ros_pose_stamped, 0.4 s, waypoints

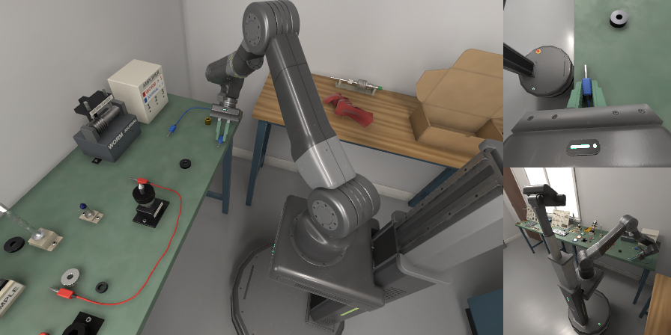R 469 -303 16, -4 63 -77, 100 6 0, 17. Base. Camera 228 347 662, 10 -64 -76, -96 -27 10
pose: {position: {x: 0.4685, y: -0.3028, z: 0.0159}, orientation: {x: -0.645, y: -0.686, z: -0.229, w: 0.247}}
gripper: {position: 0.0172}
base: {forward: 0.0000, left: 0.0000, turn_left: 0.000}

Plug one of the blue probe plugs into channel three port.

pose: {position: {x: 0.4693, y: -0.3051, z: 0.0249}, orientation: {x: -0.657, y: -0.676, z: -0.233, w: 0.240}}
gripper: {position: 0.0004}
base: {forward: 0.0001, left: 0.0001, turn_left: 0.000}
